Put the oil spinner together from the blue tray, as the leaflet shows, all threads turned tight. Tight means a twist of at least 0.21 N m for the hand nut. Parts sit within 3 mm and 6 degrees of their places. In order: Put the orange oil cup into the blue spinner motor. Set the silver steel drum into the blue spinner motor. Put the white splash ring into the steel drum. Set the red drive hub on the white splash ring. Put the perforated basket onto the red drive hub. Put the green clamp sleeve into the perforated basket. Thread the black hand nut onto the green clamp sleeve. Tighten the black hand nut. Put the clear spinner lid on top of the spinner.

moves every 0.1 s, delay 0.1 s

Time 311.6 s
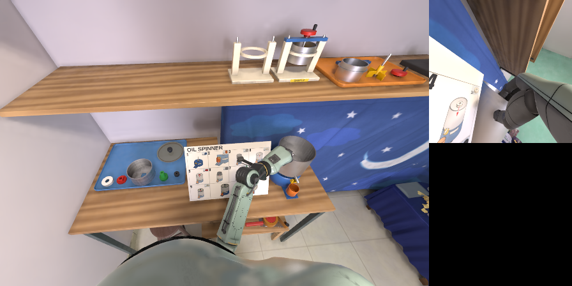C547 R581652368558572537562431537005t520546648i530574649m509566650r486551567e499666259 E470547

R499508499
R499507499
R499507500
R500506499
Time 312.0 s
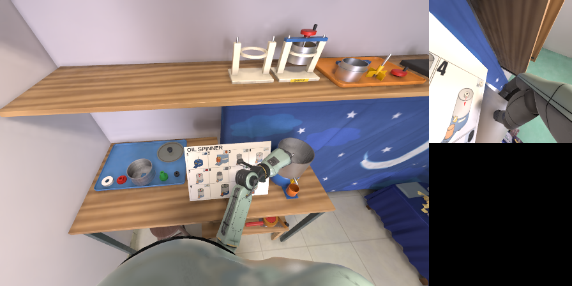C547 R581656368558572537562431537005t520546648i530574649m509566650r486551567e499667258 E470547

R500502499
hold
hold
R500500500500500501500t501508498i500498500m499495498
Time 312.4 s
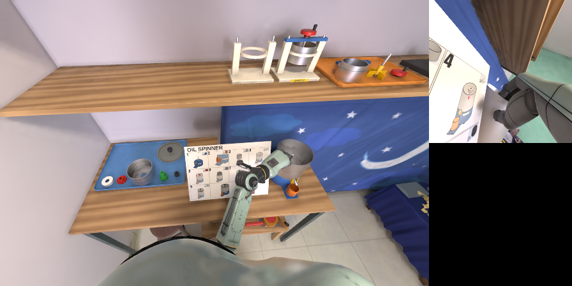C547 R581658368558572537562431537005t520546648i530574649m509566650r486551567e499667257 E470547

Rt500499500i500499500m500499500
Ri500501500m500501500
hold
R499500499500500499500t500499500i500501500m500501499
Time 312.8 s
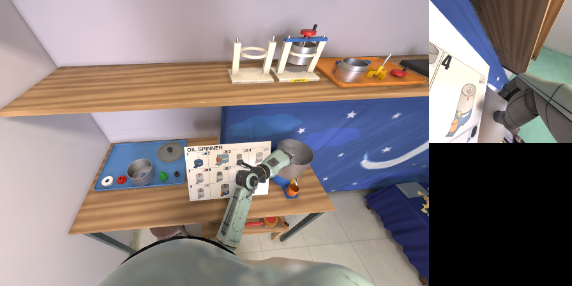C547 R581658368557573537563432537008t519544648i531575649m509567650r486551567e499667258 E470547

Ri500501500m500501499
R500500500t500494500i500505500m500505499r500500501
Rt500489500i500510500m500511499r500498506
Rt500489501m500512500r500499506
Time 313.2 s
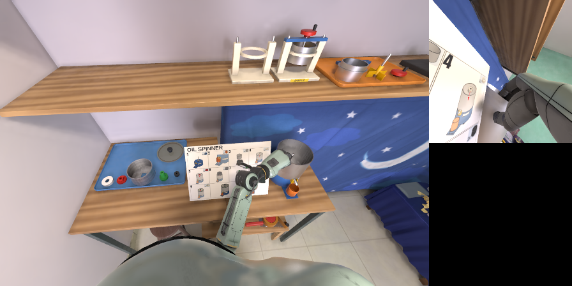C547 R581658368558573537563431537015t519541648i531579649m509571649r486551568e499667257 E470547

Rt500494501i500504501m500507501r500499506
Ri500500501m500501501r500499506
Ri500498500r500499506
Ri500497500
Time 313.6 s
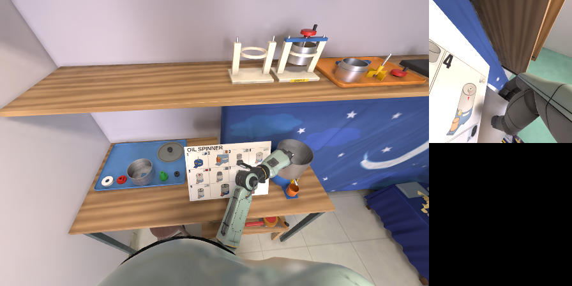C547 R581658368558573537563431537030t519533649i531585650m509580650r486549576e499667257 E470547

Ri500497500
Ri500497500
Ri500497500
R500496501t500496500i500502500m500505500
R500488501t500493500i500507500m500508500
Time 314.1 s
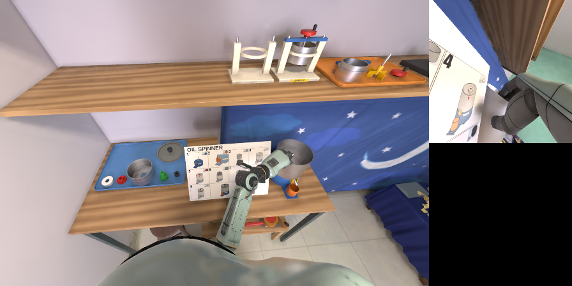C547 R581658368558573537563431537028t519533649i531581650m509579650r486549579e499667257 E470547

R500478500t500490500i500510500m500511500
R499468500t500489500i500511500m500511500
R496463499500499500500t500489500i500511500m500511500
R489461499501497500500t500489500i500511500m499510500
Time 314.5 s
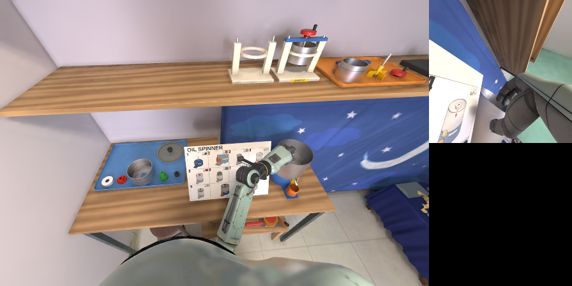C547 R581649368558573537563431537048t519523649i531590650m509590650r486549579e500666261 E470547

R476469498501495501500i500507500
R461483496502492501500i500503500
R452494495502490501500m500501500
R449500495502491501500
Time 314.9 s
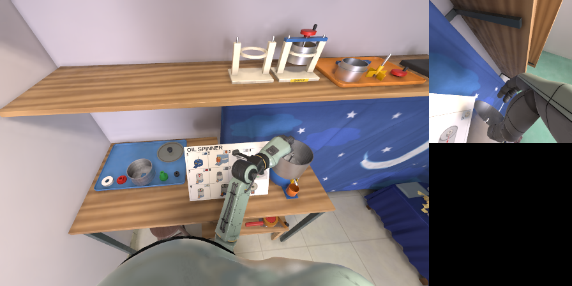C547 R570636367554572543560431540069t519513649i531601650m508600650r486549579e499666261 E470547

R449504496501492501500
R449507497501492500500
R450508497501492500500
R449508496500493501500
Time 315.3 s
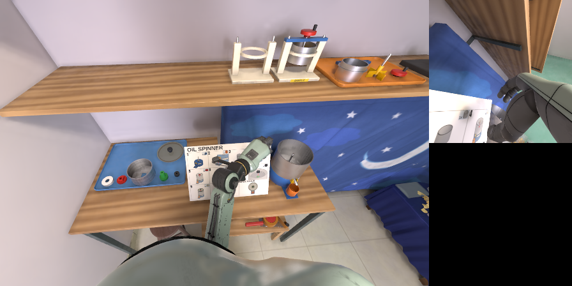C547 R547637366548571551555430546069t519512649i531601650m508600650r486549579e494668251 E470547

R449507496499494501500
R449507496499495500500
R449507496499495500500
R449507496499495501500
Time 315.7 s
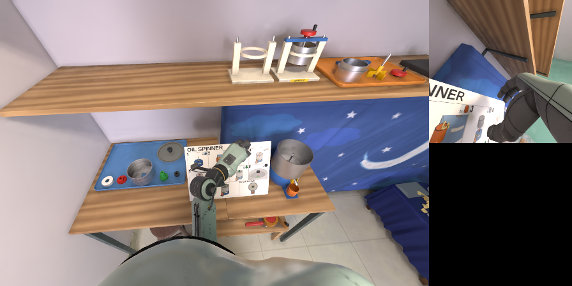C547 R525640364544572555550430551069t519512649i531601650m508600650r486549579e493668243 E470547

R449505495498494501500
R449505494498494501500
R449505492498493502500
R449505492498491502500
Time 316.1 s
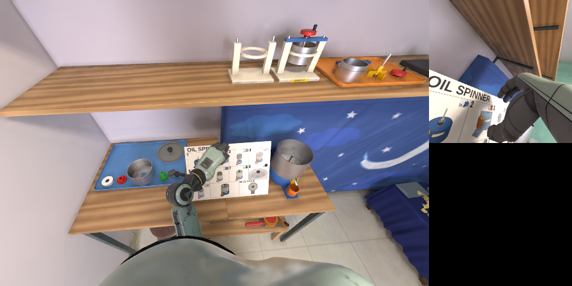C547 R505642362540573556547431556069t519512649i531601650m508600650r486549579e494668242 E470547

R449505491498490502500
R450505490498490503500
R451506491498488503500
R450507492498487503500
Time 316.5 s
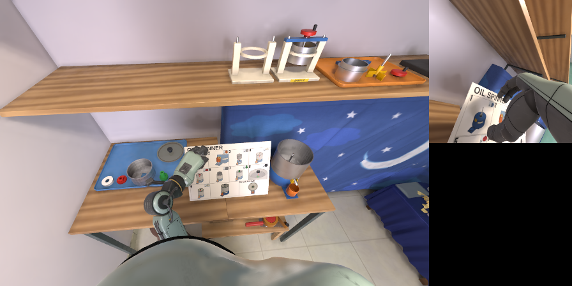C547 R479644358529575559540434563069t519512649i531601650m508600650r486549579e494668242 E470547

R450508493498486504500
R451510495497484504500
R452512498497483504500
R452514501497483504500
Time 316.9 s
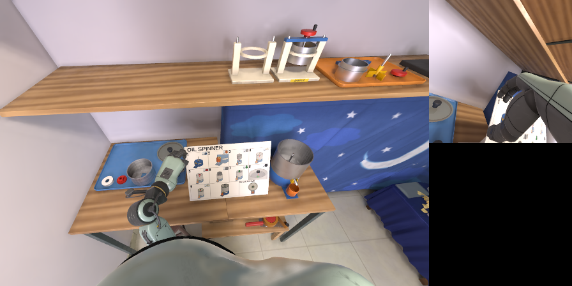C547 R457648355513578561529438573069t519512649i531601650m508600650r486549579e494668242 E470547

R452515504496483504500
R452516505496483503500
R452517505496484503500
R452517506495485502500
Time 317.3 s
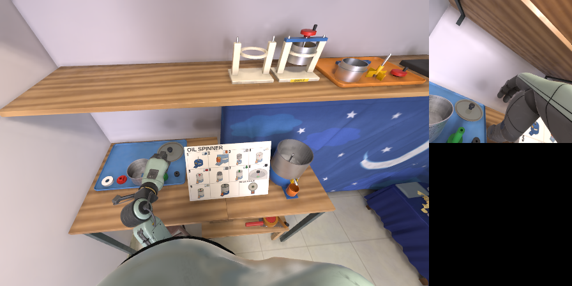C547 R435654356495581558512443581069t519512649i531601650m508600650r486549579e492668245 E470547

R452518507495486501500
R452518508494487501500
R452518508493487500500
R452517508493487499500
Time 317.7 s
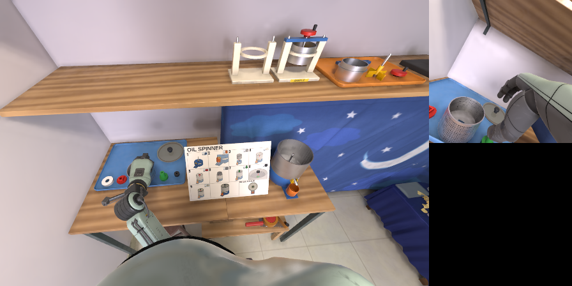C547 R414662359482586549495450586069t519512649i531601650m508600650r486549579e485667251 E470547

R451518508493488498500
R451518508492488497500
R451518509492489496500
R452519509491489495500
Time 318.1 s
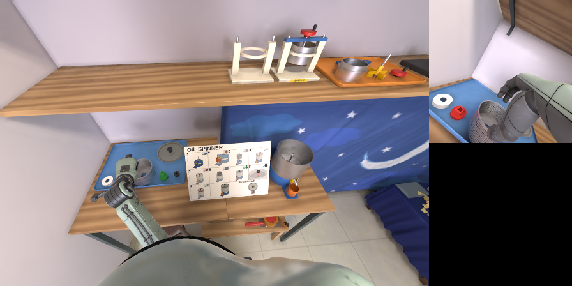C547 R392670361478591535477460589069t519512649i531601650m508600650r486549579e473664262 E470547

R451519509491489494500
R451519509491489493500
R454519508491490492500
R459519508491492492500
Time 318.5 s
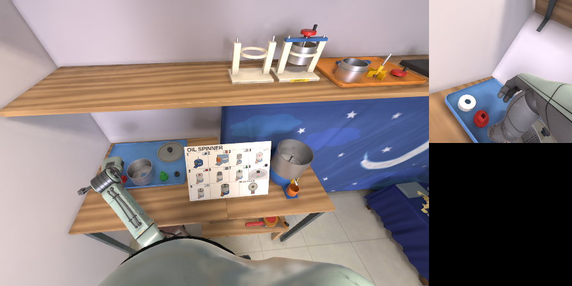C547 R371678365483597519460476588069t519512649i531601650m508600650r486549579e458657275 E470547

R463518507492493493500
R468518506493493493500
R473519505494494494500
R478517504496495495500
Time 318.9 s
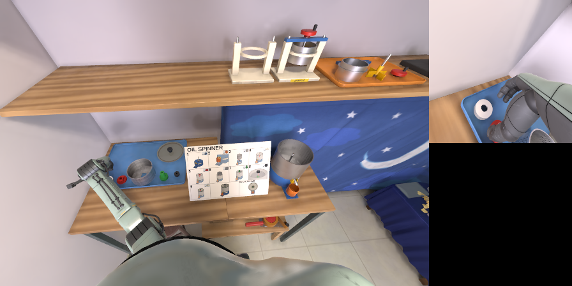C547 R355687367494600505447493585069t519512649i531601650m508600650r486549579e443644286 E470547

R485513503497497496500
R492508502499498498500
hold
R501501500500500501500
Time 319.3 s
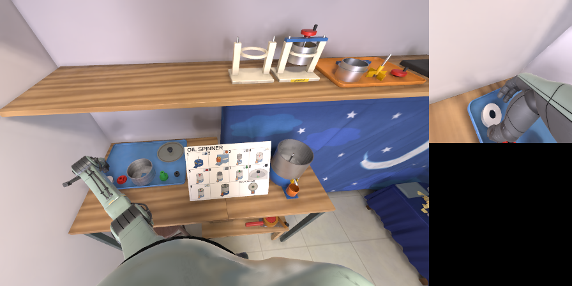C547 R348692368501600500442501582069t519512649i531601650m508600650r486549579e435635291 E470547

hold
hold
hold
hold
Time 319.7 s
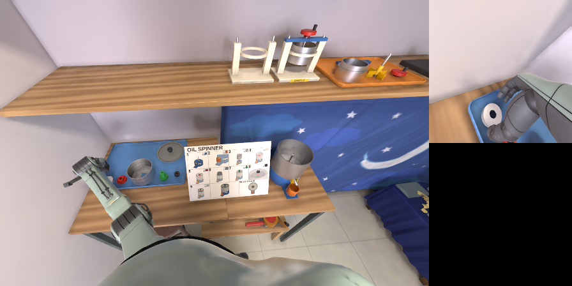C547 R348693368500600500442500582069t519512649i531601650m508600650r486549579e436636291 E470547

R500500500
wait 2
R500504501
R499509501
R499514501
R499515501
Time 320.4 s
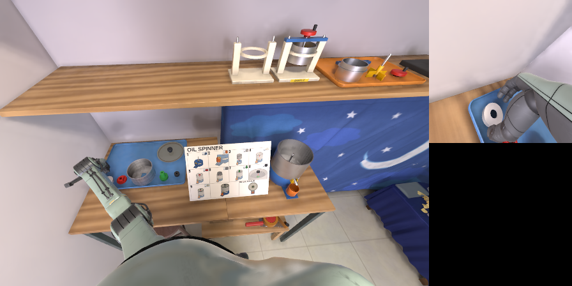C547 R348694368500600500442500582069t519512649i531601650m508600650r486549579e435635292 E470547

R500511500
R500507500
hold
hold
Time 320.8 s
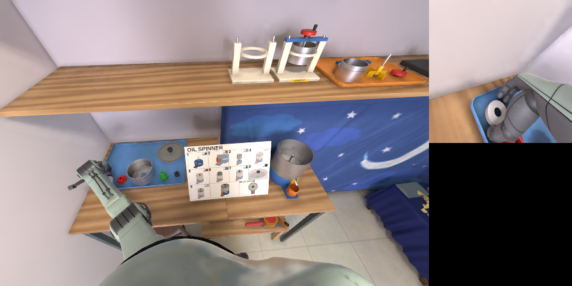C547 R348700368500600500442500582069t519512649i531601650m508600650r486549579e435635292 E470547

R500499500500500499500
hold
hold
R500501500t500502500i500498500m500498500
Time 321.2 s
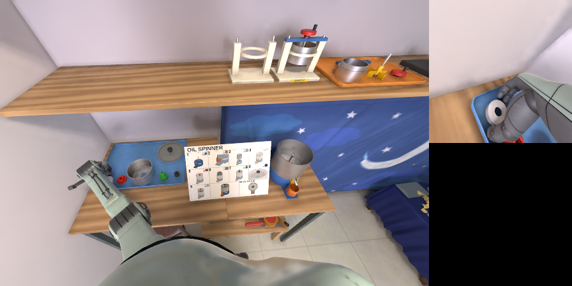C547 R348700368501600500442501582069t519512649i531601650m508600650r486549579e435634292 E470547

R500502500500501500500t500505500i500495500m500495500
Ri500495500m500495500
Rt500504500i500495500m500495500
Rt500504500i500495500m500494500
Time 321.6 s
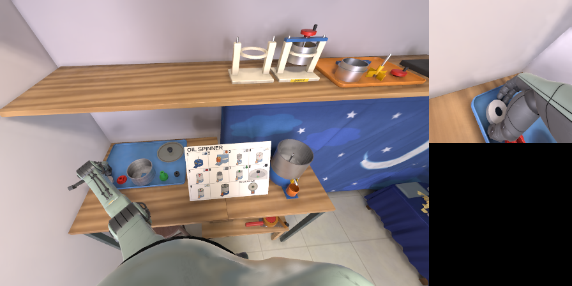C547 R348700368501600500443501582062t519516649i531597650m508596650r486549579e434634292 E470547

Rt500504500i500495500m500495500
Rt500504500i500495500m500494500
Rt500499500i500495500m500499500
Rt500501500i500499500m500499500
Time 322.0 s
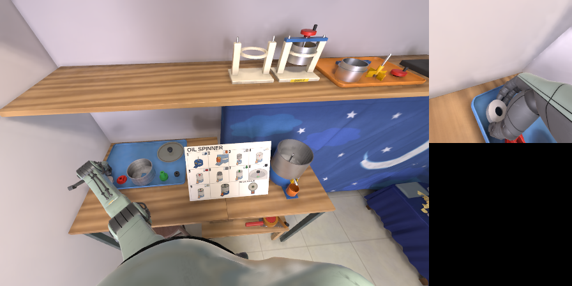C547 R348700368501600500443501582053t519518649i531591650m508590650r486549579e434634292 E470547

Rt500505499i500499500m500498499
Rt501510499i500498500m500496499r500500497
Rt501512498i500496499m500495498
R501498500t501510499r500500496
R501492500t500511499i499494499m500493498r500500497
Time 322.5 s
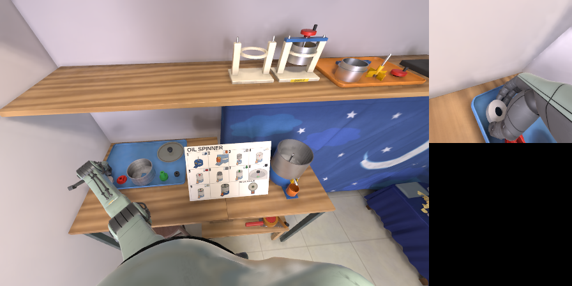C547 R348700368501600500443501582052t520519649i531590650m508590650r486549578e434634292 E470547

R502484500501500501500m500493499r500500497
R508477501502501503500r500500497
R515474500504502504500r500501497
R519473500505502505500
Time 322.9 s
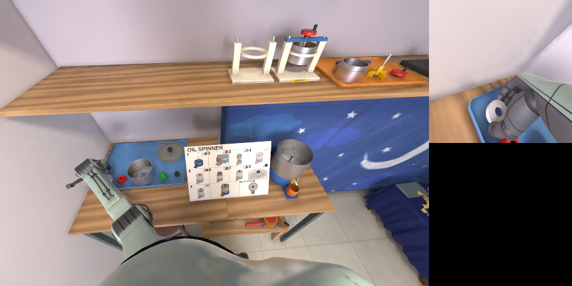C547 R349694369499600501444498583051t519519649i531589650m508589650r486549573e437637290 E470547

R524474500505503507500r500501497
R530476500506504508500
R535476500507505508500r500501497
R541474500508505508500
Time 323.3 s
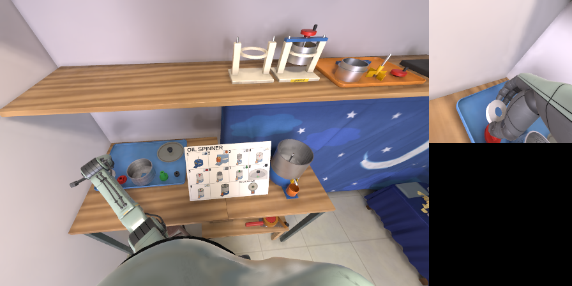C547 R359682369489599511448485584051t519519649i531589650m508589650r486550570e448648284 E470547

R545472501508506508500
R546473501508506507500
R546474501507506506500
R546474502506507505500
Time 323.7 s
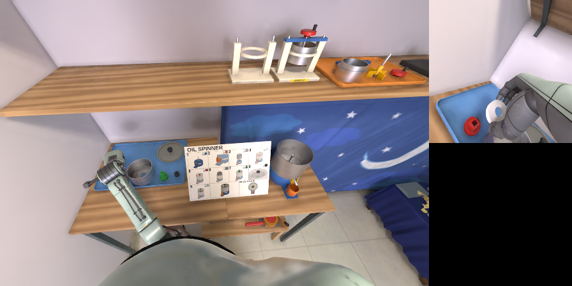C547 R378670370478595524459469585051t519519649i531589650m508589650r486551568e462658275 E470547

R546474503505507504500
R546474502504507503500
R545473502504507502500
R545473503503507501500
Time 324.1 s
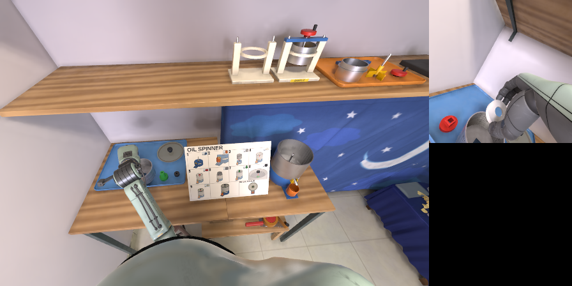C547 R398658371474590534470459586051t519519649i531589650m508589650r486551568e473663269 E470547

R545474504501507500500
R545474505500508499500
R546474505499508499500
R546473505498508499500
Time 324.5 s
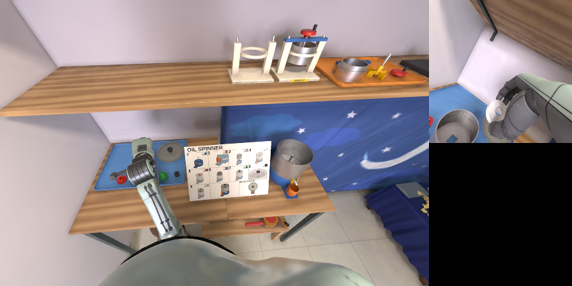C547 R418646372477589539480456588051t519519649i531589650m508589650r486551568e477664268 E470547

R545474505497508498500
R546475505496508497500
R547477506496509497500
R548478507495509498500
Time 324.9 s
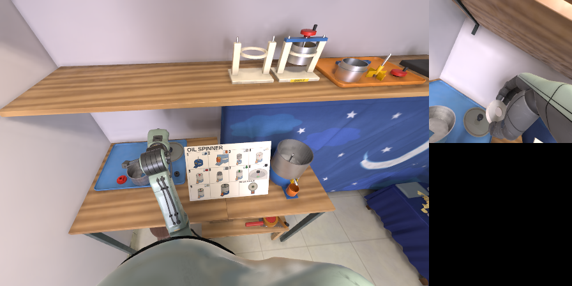C547 R436636374482591538488459591051t519519649i531589650m508589650r486551568e479662275 E470547

R549482507495508497500
R550486507495507497500
R551491507495507498500
R552495507496507499500
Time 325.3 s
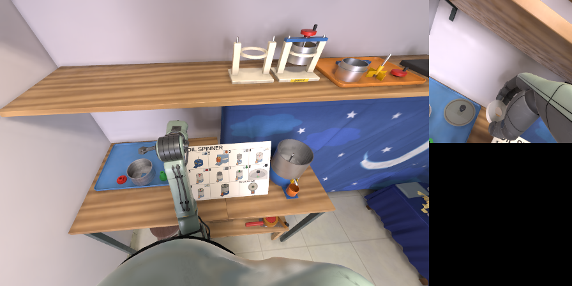C547 R460627376490594533499466594051t519519649i531589650m508589650r486551568e482658286 E470547

R553498507498507499500
R552500505499507499500
R552500502500507499500
R552501501500507498500
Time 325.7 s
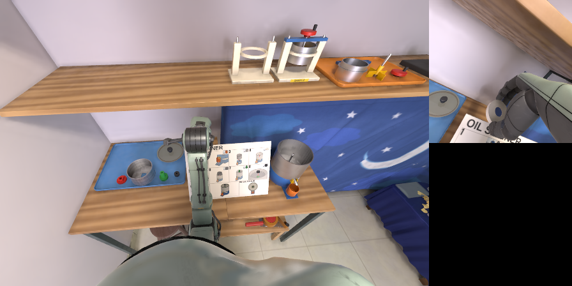C547 R484626379494595530509470595051t519519649i531589650m508589650r486551568e491656291 E470547

R552501499500507498500
R552501498501507499500
R552502497501507499500
R552502496500507499500
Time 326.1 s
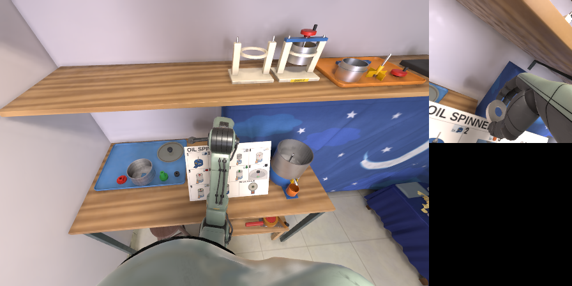C547 R507627378498595531518470593051t519519649i531589650m508589650r486551568e501657290 E470547

R551502496500507499500
R551502496500507498500
R552502496499507498500
R552502496498508499500
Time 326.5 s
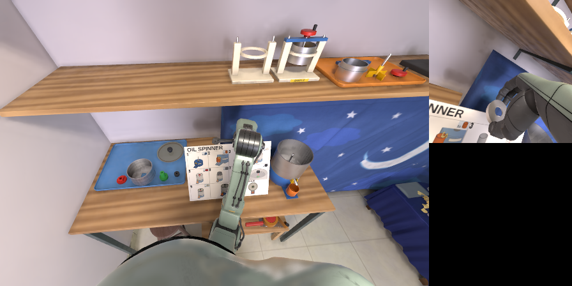C547 R530628376503595531527469591051t519519649i531589650m508589650r486551568e510656288 E470547

R551503497498508500500
R552504497497507500500
R552505498496507500500
R551506499495507500500
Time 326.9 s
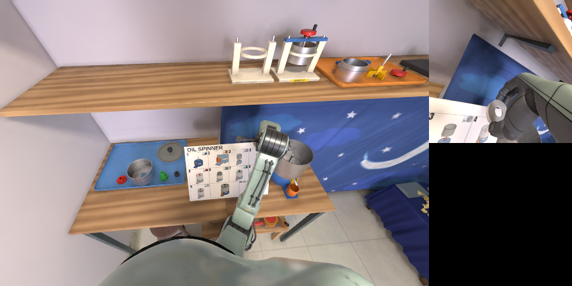C547 R554629375506596527537473589051t519519649i531589650m508589650r486551568e519653289 E470547

R551509501494507500500
R550513504493507501500
R549517508492507502500
R547521511491507503500
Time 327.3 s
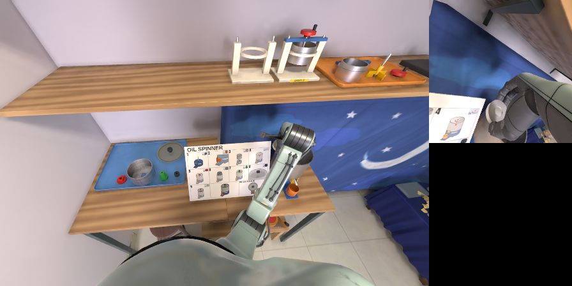C547 R577634374506598517547482587051t519519649i531589650m508589650r486551568e530648292 E470547

R541523511491506503500
R533524510492505503500
R525522508494504502500
R515516506496503501500
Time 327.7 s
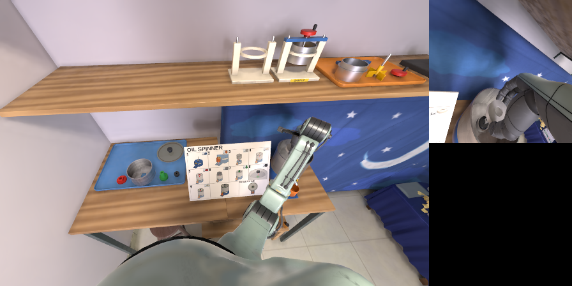C547 R595644378501600503555497583051t519519649i531589650m508589650r486551568e538640297 E470547

R507509504498501500500
hold
hold
hold
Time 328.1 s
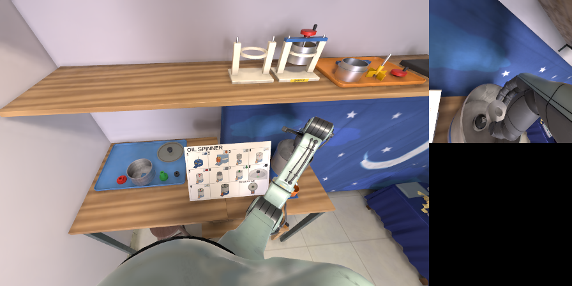C547 R600648379499600499557502582051t519519649i531589650m508589650r486551568e540638298 E470547

hold
hold
R500500500
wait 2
R500507501499500500500
